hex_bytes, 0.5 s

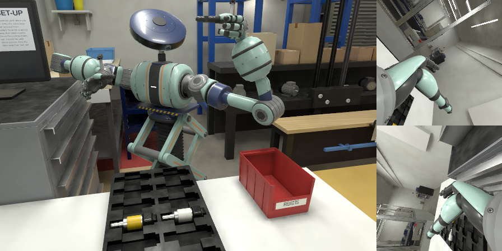R -336 188 965, 61 -9 -79, -73 33 -60, 96, tips 15 -12 123, 21 106 124, 4 106 125, -13 107 122. L 67 -20 758, -82 -7 -57, -56 -9 82, 96, tips 15 12 123, 23 -106 124, 6 -106 125, -10 -39 69. Camera 558, 0 35 94, 100 1 0

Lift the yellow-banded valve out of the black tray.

8008008008008008005048489FF81F8008008008008008007D86D681E8008008008008008000008008008008008008008008008008017F87EE
